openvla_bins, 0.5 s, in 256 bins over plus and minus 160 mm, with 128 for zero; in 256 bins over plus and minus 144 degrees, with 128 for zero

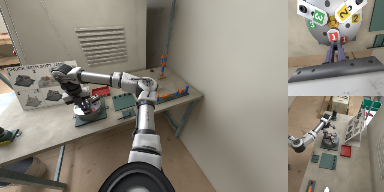R -347 69 564, -1 74 67, 88 -32 36, 12. Base. Camera 547, 0 -74 -67

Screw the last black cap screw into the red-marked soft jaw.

128 128 128 128 169 165 1 128 128 128
